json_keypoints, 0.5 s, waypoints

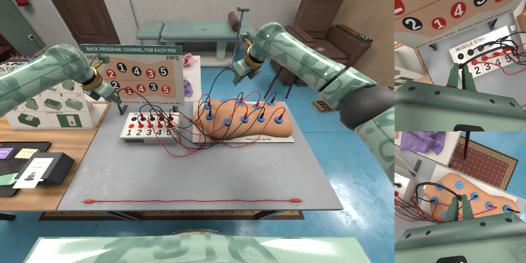R 674 -168 238, 41 17 -90, 56 -82 10, 10. L 585 324 205, 36 -9 -93, -55 -82 -13, 10. Base. Head 0 53. Camera 132 0 593, 61 0 -80, 0 -100 0
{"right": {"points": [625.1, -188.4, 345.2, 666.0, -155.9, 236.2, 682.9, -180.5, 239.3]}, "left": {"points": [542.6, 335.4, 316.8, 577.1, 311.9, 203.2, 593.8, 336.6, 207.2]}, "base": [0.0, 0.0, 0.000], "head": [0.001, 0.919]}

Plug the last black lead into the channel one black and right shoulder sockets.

{"right": {"points": [655.9, -175.8, 255.8, 719.7, -133.8, 162.7, 728.4, -151.7, 162.8]}, "left": {"points": [550.8, 345.9, 234.4, 607.5, 309.4, 134.6, 616.0, 328.0, 134.8]}, "base": [-0.1, 0.0, 0.000]}
